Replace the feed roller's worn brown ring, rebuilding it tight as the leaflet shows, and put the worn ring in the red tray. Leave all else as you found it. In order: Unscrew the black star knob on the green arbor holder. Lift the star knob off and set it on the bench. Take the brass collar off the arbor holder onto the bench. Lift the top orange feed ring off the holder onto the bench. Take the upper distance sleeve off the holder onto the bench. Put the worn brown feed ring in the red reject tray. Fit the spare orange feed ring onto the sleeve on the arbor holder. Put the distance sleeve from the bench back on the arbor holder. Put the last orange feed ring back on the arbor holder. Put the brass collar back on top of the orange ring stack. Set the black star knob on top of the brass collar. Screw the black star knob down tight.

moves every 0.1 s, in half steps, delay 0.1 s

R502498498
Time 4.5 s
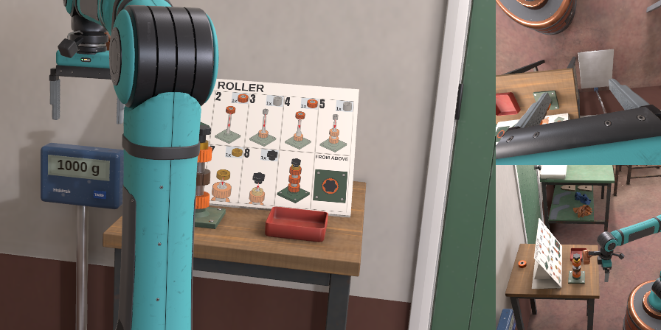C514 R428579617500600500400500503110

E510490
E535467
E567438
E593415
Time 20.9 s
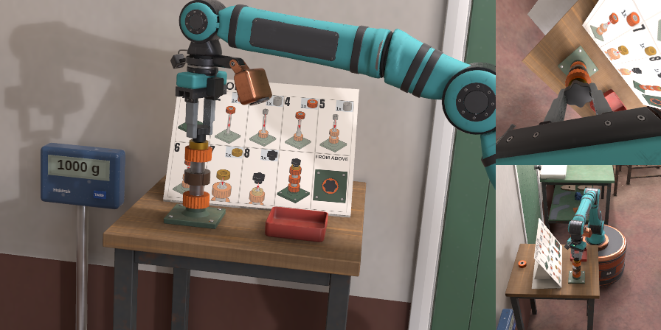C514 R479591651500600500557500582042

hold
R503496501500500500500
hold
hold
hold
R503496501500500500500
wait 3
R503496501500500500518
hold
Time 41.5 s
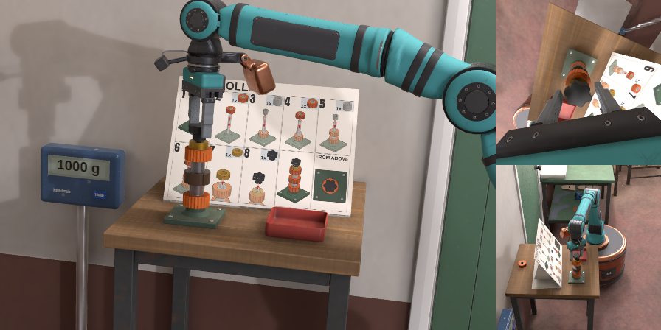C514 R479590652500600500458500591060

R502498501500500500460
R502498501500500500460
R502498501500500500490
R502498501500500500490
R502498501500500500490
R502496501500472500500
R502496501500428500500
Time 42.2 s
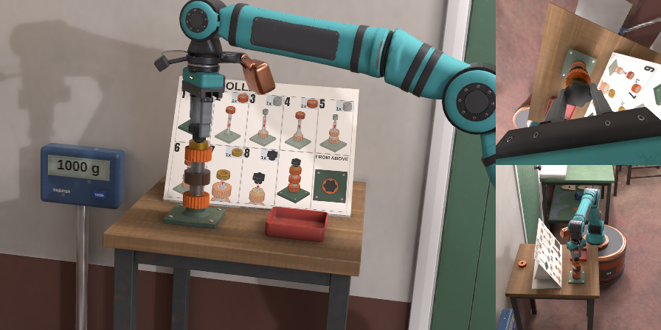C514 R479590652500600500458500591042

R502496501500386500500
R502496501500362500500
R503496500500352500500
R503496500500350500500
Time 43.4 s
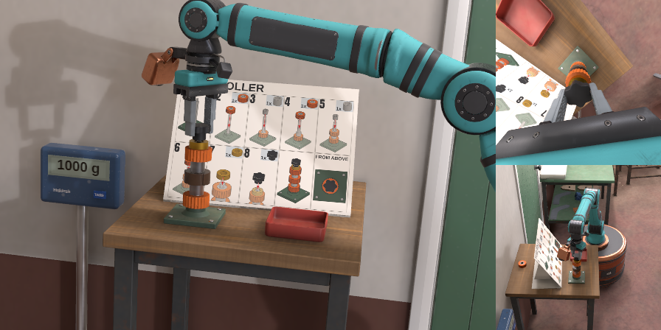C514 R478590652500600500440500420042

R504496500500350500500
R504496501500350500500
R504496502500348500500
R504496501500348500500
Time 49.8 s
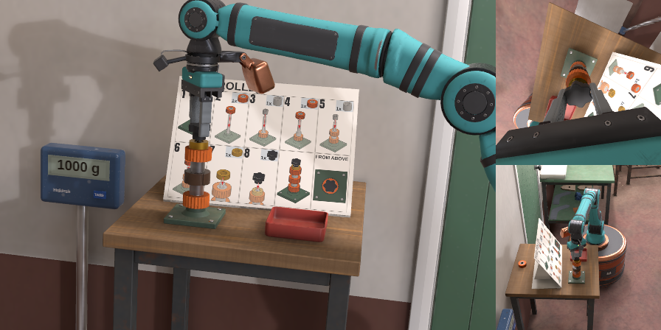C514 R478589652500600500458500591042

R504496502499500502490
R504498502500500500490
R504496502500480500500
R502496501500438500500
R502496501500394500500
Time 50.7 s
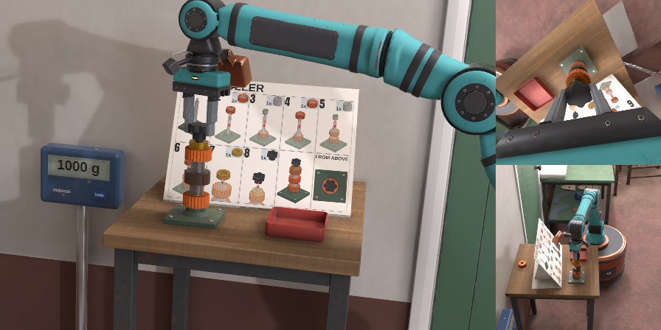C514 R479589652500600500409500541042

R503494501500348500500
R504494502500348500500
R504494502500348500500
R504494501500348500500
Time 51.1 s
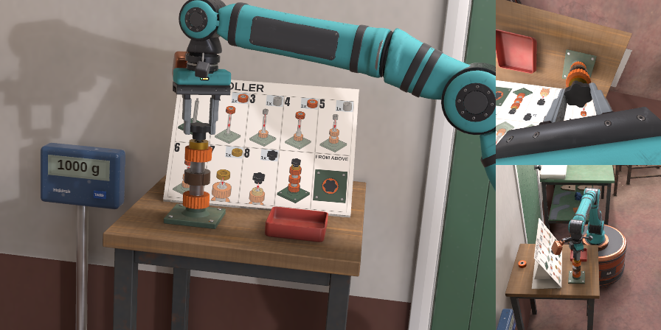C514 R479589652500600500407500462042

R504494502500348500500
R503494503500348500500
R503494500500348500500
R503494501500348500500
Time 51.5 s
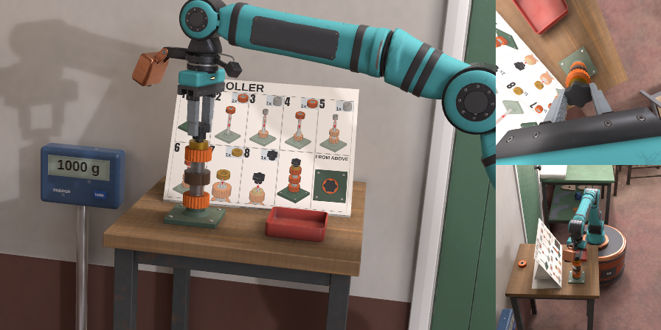C514 R479589652500600500463500407042

R502492501500348500500
R502492502500348500500
R502492500500348500500
R502492501500348500500
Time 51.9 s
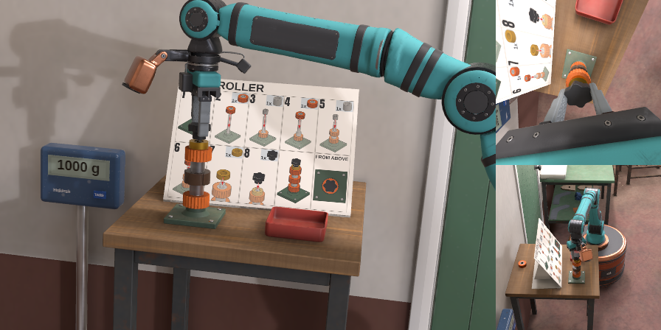C514 R479589652500600500542500409042

R502492501500350500500
R503492500500350500500
R503492500500348500500
R503492501500348500500
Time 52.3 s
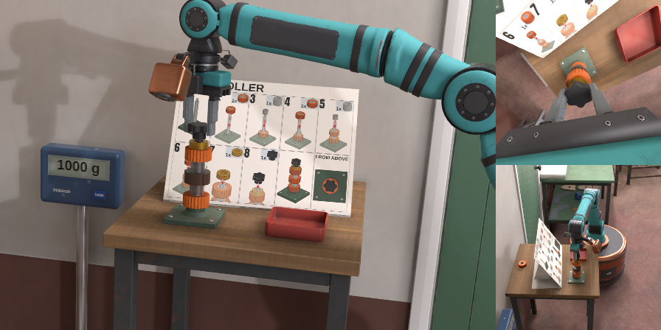C514 R479589652500600500594500466042

R502492501500348500500
R504490500500348500500
R504490501500348500500
R504490501500368500500
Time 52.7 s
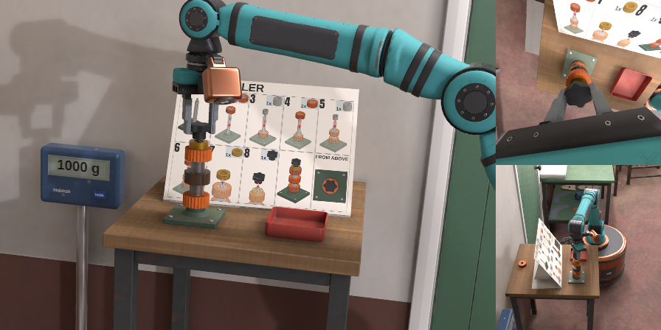C514 R479589652500600500589500545042

R502496501500412500500
R503498500500454500500
hold
hold
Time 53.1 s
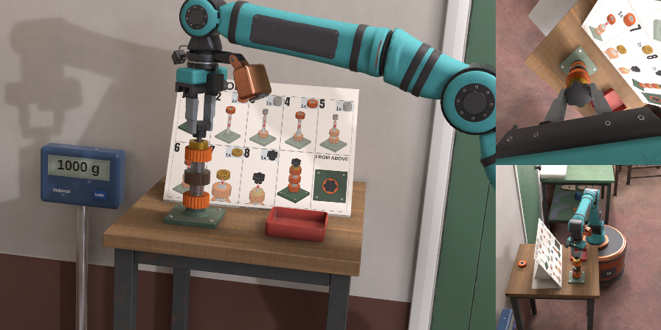C514 R479588652500600500559500581042

hold
hold
R503482500
R504466499500504500500
R514456492500518500500
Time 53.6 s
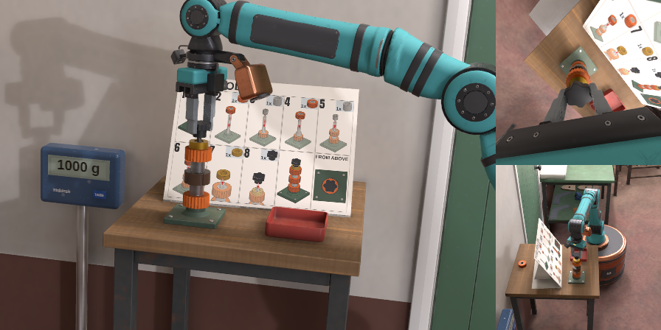C514 R479588652500600500557500582042

R527458483500536500500
R544476473500560500500
R556496467500580500500
R560518468500594500500
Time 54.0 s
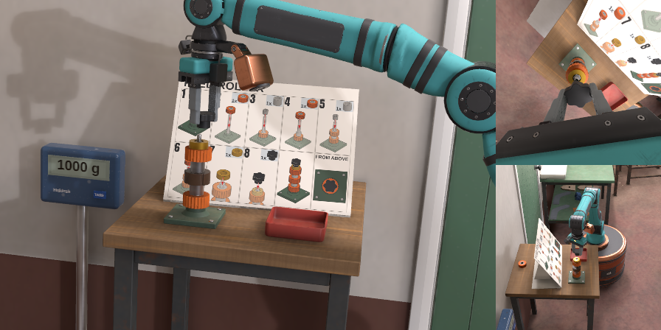C514 R481583650500600500569500572042

R559536471500600500500
R551548476500600500500
R549556481499600502500
R545562485499602502500
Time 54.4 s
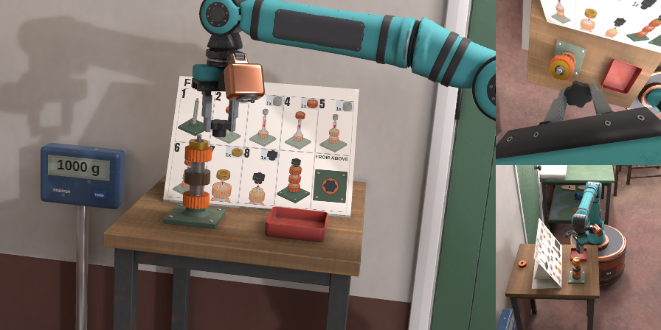C514 R490587645500600500595500530042

R543564487500602502500
R540568489500602500500
R537570490500602500500
R537572491500602500500
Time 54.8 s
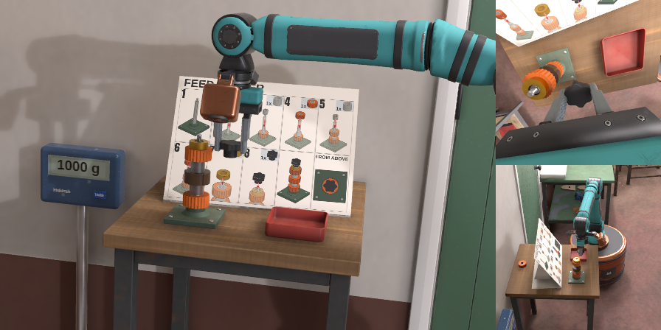C514 R496597643500600500597500476042

R536574492499602503500
R535576492499602503500
R534580495498600501500
R528586494500590500500
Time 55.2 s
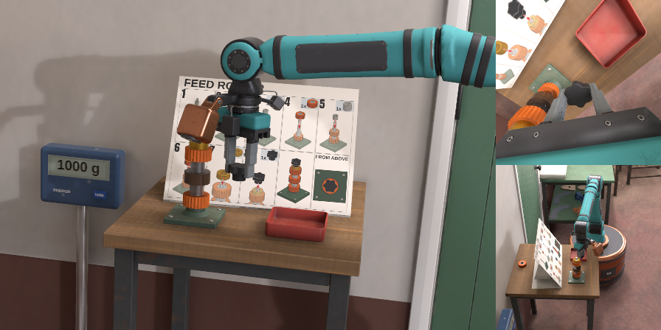C514 R501609641500600500571500429042

R525588497500576500500
R518576497502552501500
R512558499502530501500
R507534498
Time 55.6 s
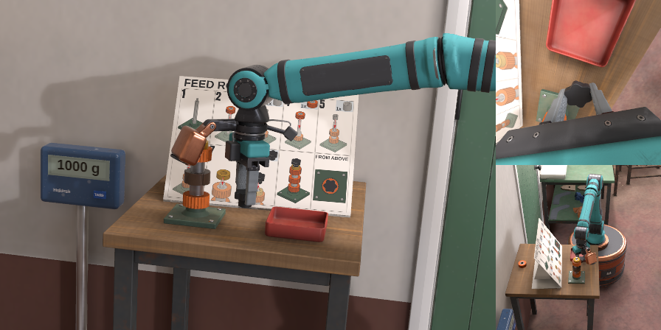C514 R505622641500600500534500406042

hold
hold
hold
hold
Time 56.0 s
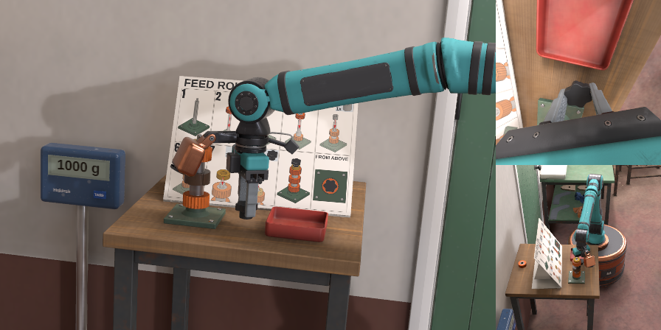C514 R505627640500600501529501404042

R502512501
R502526501498502499500
R502534501
R502532501
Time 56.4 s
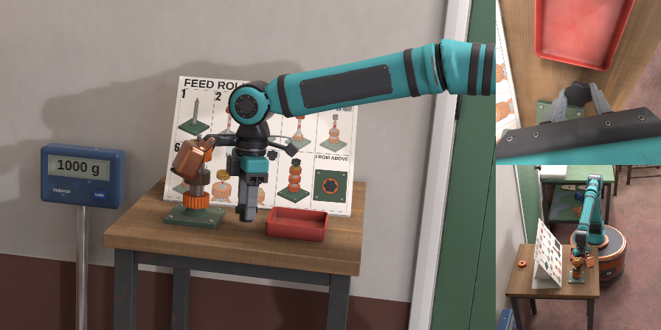C514 R505629640500600500529500404042

hold
R502508501
hold
hold
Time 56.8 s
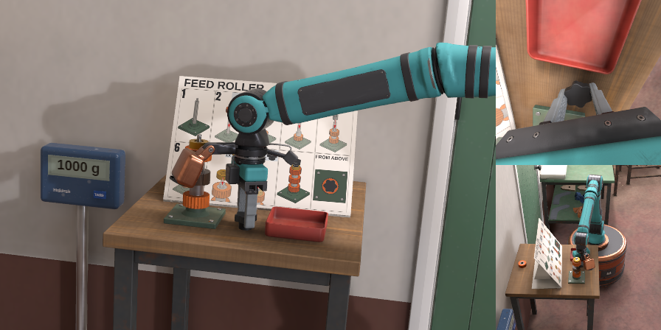C514 R505633641500600500528500404042

hold
R502498501500500500520
hold
hold
hold
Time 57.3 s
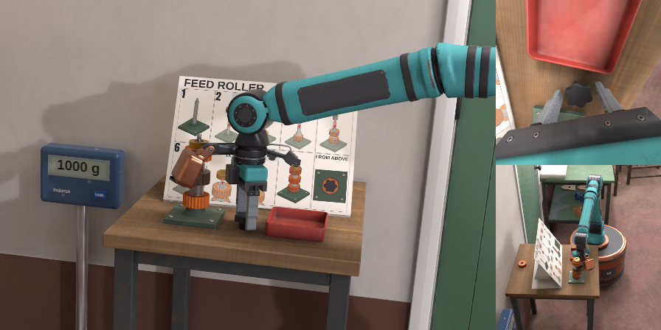C514 R505633641500600500528500404062

R502488499
R502470499
R500444500500504508500
R494414500496512522500
R487396502493524540500
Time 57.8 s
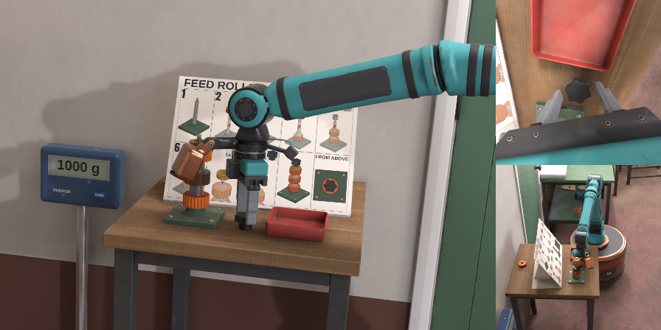C514 R505627640497600499526500404062

R479386507489536555500
R469386511490544568500
R460386517494550576500
R451386524500550581500
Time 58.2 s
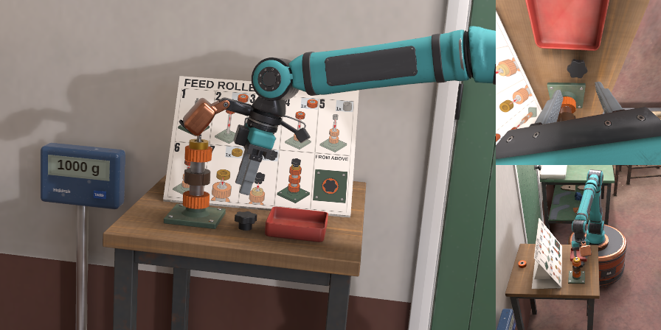C514 R501612641472596498510500400062

R444388527505552582500
R436396533509550578500
R429410538512546571500
R425438537513538559500
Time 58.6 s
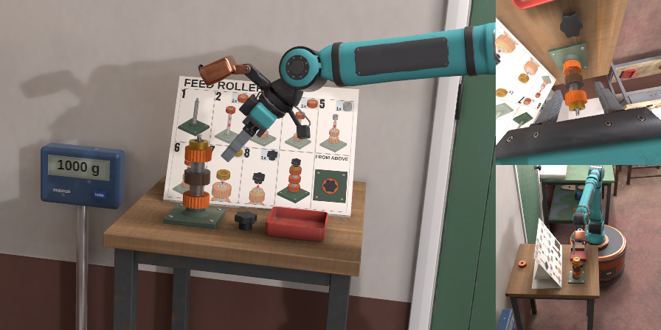C514 R491595646434574514479500402062

R422472535511526543500
R429500528508516529500
R442516522
R460518513
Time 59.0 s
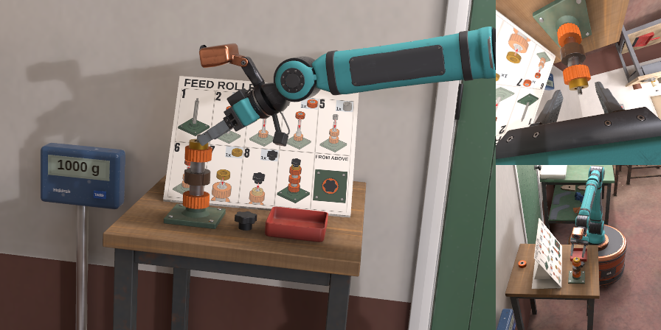C514 R481592651424560526468500405062

R479510507
hold
hold
hold
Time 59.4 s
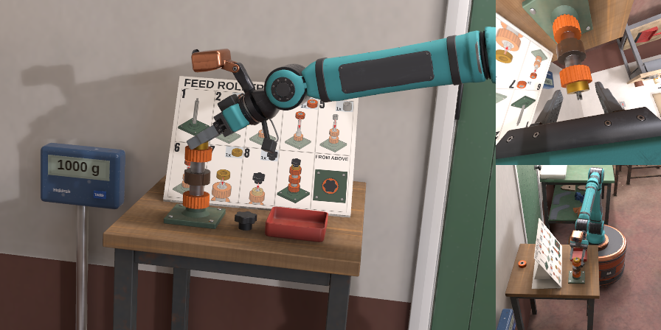C514 R477594652423558527467500406062

hold
R503498501500500500460
R503496501500500500460
R503496501500500500460
R502496499
hold
R502498499500500500460
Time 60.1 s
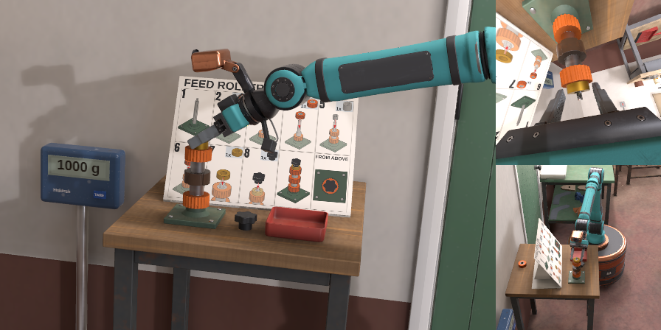C514 R477594652423558527467500406041

R502498499500500500490
R502498499500500500490
R502498499500500500490
hold
R502488499
R502474499
R502452499
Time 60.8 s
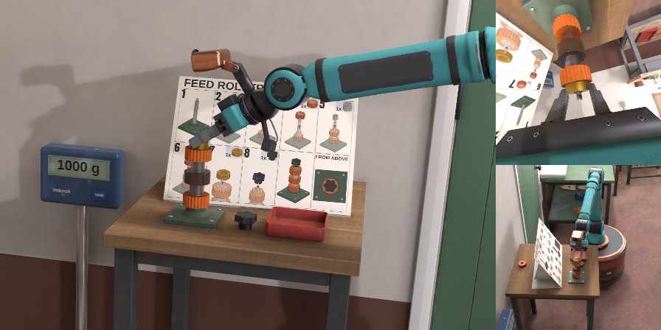C514 R477594652423558527467500406039

R504432499
R496430489
R483446474500504500500
R463480454500506500500
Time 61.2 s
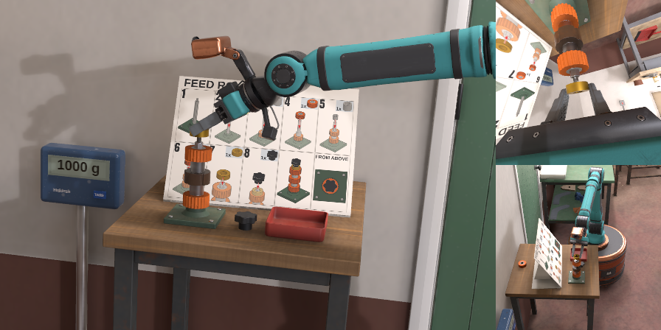C514 R477586652423558527467500406039

R445516432500510500500
R429548421501514502500
R421570421501516502500
R417590432501516502500
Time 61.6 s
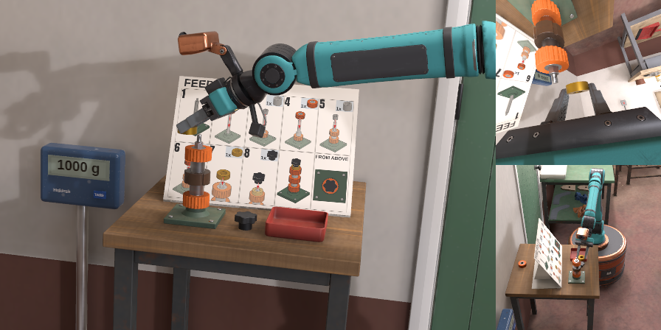C514 R470586644425559530463500407039

R418604446501516502500
R421614461500514500500
R424622474500514500500
R434622484500514500500
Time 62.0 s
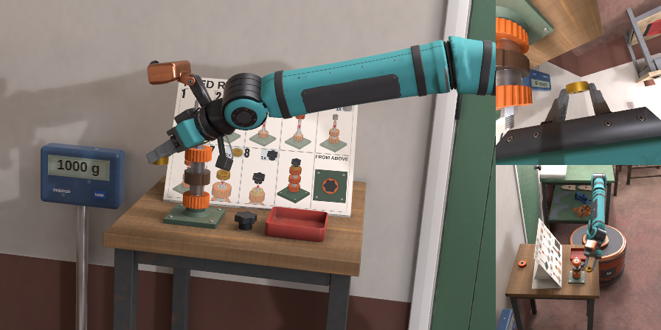C514 R457601635427558537455500411039

R446620492
R463604495501508502500
R480580498
R492552498
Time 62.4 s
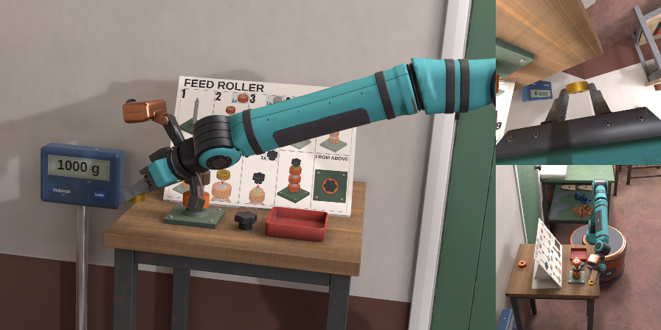C514 R447620633430558541450500414039

hold
hold
hold
hold
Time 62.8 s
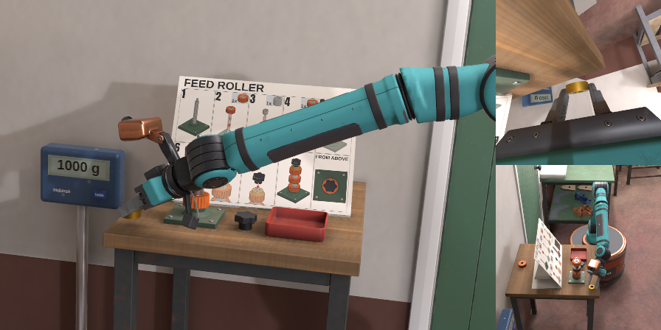C514 R446627632430558542449500414039

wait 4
R502496503
hold
hold
hold
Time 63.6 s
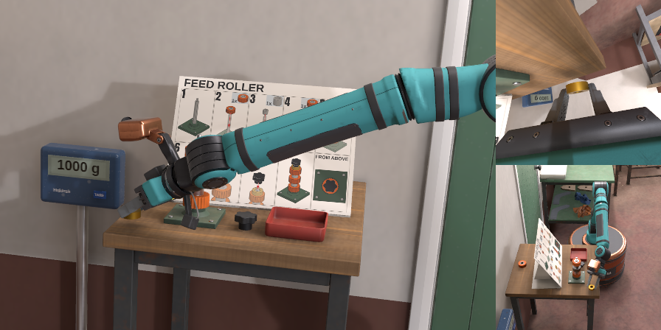C514 R446627633430558542449500414039

hold
R503510501
R502524499498502501500
R502532499
R503530498
R504520500500500500500
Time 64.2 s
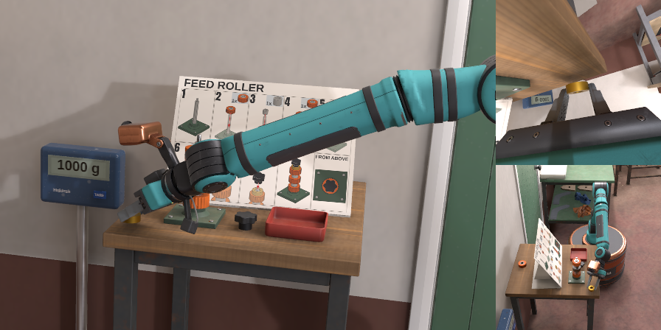C514 R446631632430558542448500414039

hold
hold
hold
hold
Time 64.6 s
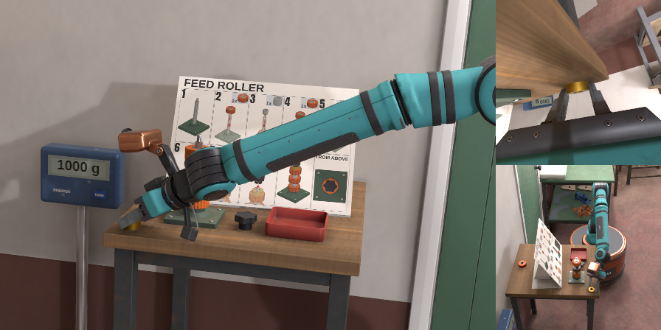C514 R446633632430558542448500414039

hold
R503498501500500500534
hold
hold
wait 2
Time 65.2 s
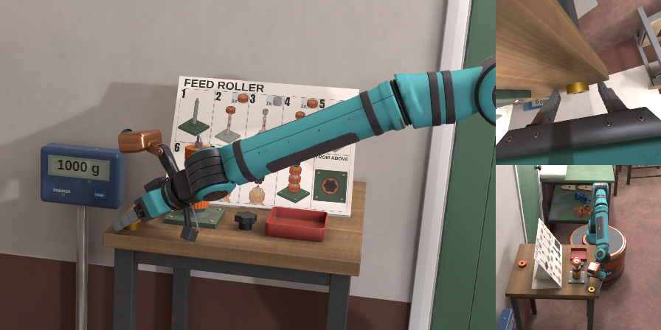C514 R446633632430558542448500414073

hold
R503488498
R510472494
R523452491
R537430487500498500500
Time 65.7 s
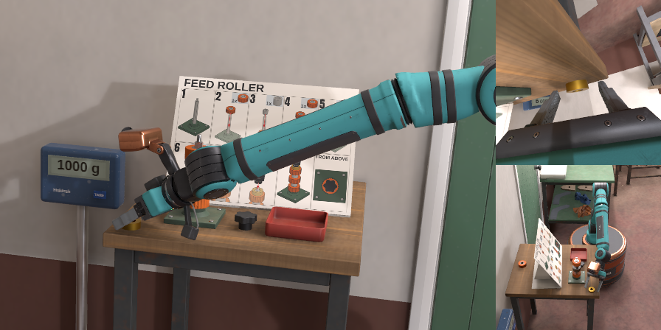C514 R446631632430558542448500414073

R558416488500496500500
R582408488500492500500
R603408493500490500500
R615408496500488500500
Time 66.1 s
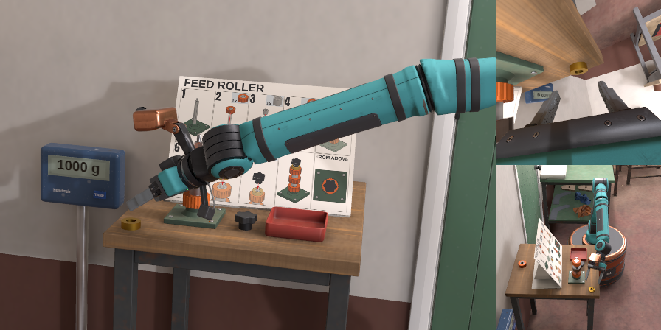C514 R457618630429558540451500413073

R620408497500486500500
R621410501497486499500
R612416507497486499500
R598428519499488498500
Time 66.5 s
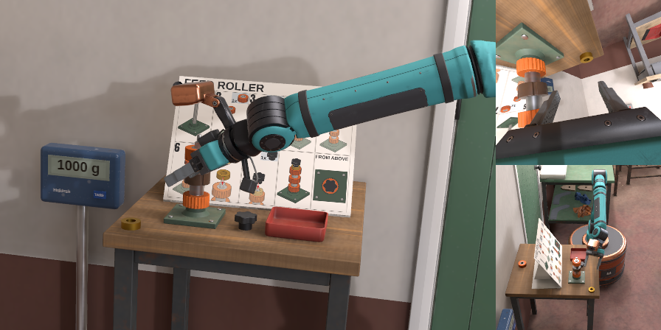C514 R473606630427558535457500410073

R578438539500488500500
R556450567500488500500
R533460592500488500500
R508476603500490500500
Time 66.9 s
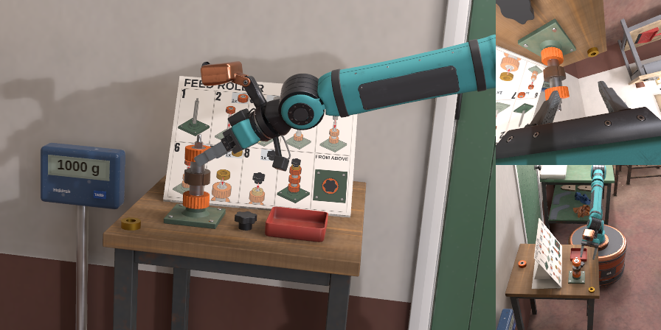C514 R484597636425558530463500407073

R483496593500492500500
R461516572
R454526549501496502500
R456528532
